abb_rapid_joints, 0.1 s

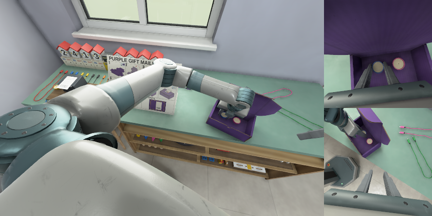R joints 87 65 -86 112 91 -80 3, 573 -344 1001, 13 17 -98, 70 -71 -3, 40. L joints 72 6 -93 86 52 -81 84, 649 -75 823, 34 0 -94, -1 -100 0, 40. Torso joints 735. Base. Head 31 54. Camera 118 35 1450, 49 31 -82, 52 -85 0
T_ROB_R: MoveAbsJ [87.3,64.7,-85.6,112.2,90.6,-79.7,3.2], vmax, fine, tool0;
T_ROB_R: g_MoveTo 40.4;
T_ROB_L: MoveAbsJ [71.6,6.1,-93.0,86.3,51.7,-81.4,83.7], vmax, fine, tool0;
T_ROB_L: g_MoveTo 40.5;
Set_torso [735.5];
Set_base [0.0,0.0,0.0];
Set_head [31.5,54.4];

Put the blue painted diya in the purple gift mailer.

T_ROB_L: MoveAbsJ [71.5,6.0,-93.0,86.2,51.8,-81.4,83.7], vmax, fine, tool0;
T_ROB_L: g_MoveTo 56.5;
Set_base [0.0,-0.1,0.0];
